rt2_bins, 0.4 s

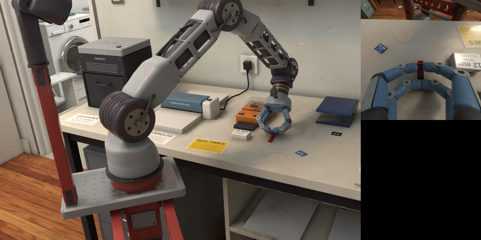R 425 -486 19, -54 43 -72, 63 78 -1, 8, tips 18 -13 131, 18 11 131, -18 5 128, -18 -5 128. Base. Camera -735 26 633, 91 -15 -39, -20 -97 -9

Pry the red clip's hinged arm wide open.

0 129 127 129 160 167 131 255 128 128 128 128 128 128 128 128 128 128 128 128 128 128 128
